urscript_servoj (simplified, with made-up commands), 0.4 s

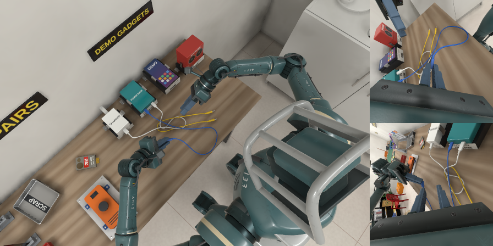R joints 59 45 -59 110 -82 55 20, 454 -37 148, 11 81 -58, 56 -53 -64, 27. L joints 47 53 -52 111 -77 59 -97, 429 97 99, 5 -79 -61, -66 43 -61, 6. Torso joints 338. Base. Camera 170 222 1053, 25 -23 -94, -73 -69 -3
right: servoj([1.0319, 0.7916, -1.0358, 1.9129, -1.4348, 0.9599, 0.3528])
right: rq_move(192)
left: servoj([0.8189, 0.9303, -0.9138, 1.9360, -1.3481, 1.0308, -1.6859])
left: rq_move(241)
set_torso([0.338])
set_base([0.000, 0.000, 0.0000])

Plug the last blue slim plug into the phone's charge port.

right: servoj([1.0247, 0.7117, -1.0766, 1.8691, -1.4930, 0.9337, 0.3705])
left: servoj([0.8676, 0.7263, -0.9079, 1.7480, -1.3383, 1.0480, -1.9681])
left: rq_move(255)
set_base([0.000, 0.000, 0.0001])
